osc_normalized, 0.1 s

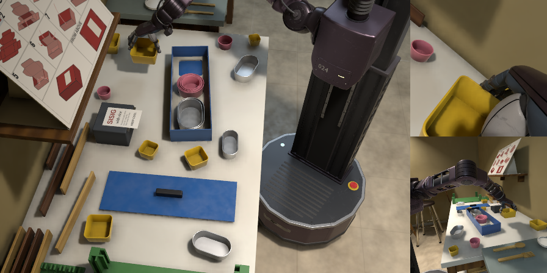R 333 -614 109, 12 -3 -99, 55 -83 9, 81, tips 14 -13 102, 18 91 104, 3 87 105, -11 87 102, -23 81 89. Base. Camera 1166 309 1196, -48 -37 -79, -62 79 0

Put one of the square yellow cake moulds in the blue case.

[-0.089, 0.110, 0.020, 0.004, -0.005, 0.024, -0.84, 0.000, 0.000, 0.000, 0.000, 0.000, 0.000, 0.000, 0.000, 0.000, 0.000, 0.000, 0.000, 0.000, 0.000, 0.000, 0.000, 0.000, 0.000]
